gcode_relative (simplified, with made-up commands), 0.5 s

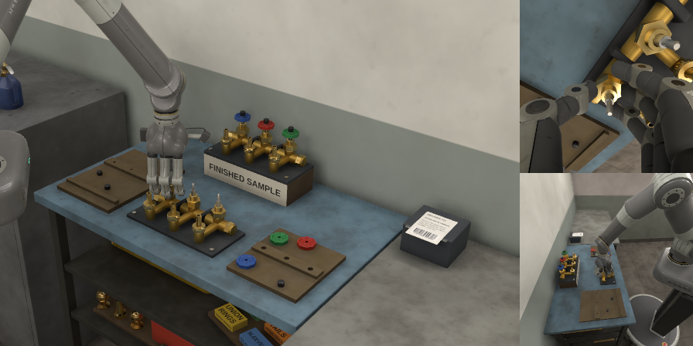R 475 212 70, 0 0 -100, -30 -95 0, 26, tips 0 -23 175, 30 14 176, 0 27 179, -30 13 176. Base. Camera 324 -1283 917, 22 85 -48, 97 -24 2

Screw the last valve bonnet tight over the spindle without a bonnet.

G91 G1 X1.6 Y-1.5 Z-0.1 A-0.1 B0.1 C-39.5 S11.5
